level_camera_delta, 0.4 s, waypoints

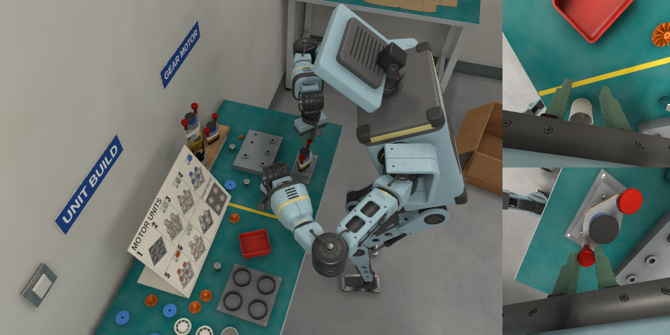R 170 1271 1102, 0 100 0, -90 0 -44, 23. L 35 1293 803, 0 100 0, -66 0 75, 40. Base. Camera 1395, -3 79 61, 100 4 0

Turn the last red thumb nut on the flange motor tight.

R501500501500500500515 L500500500 B500500500
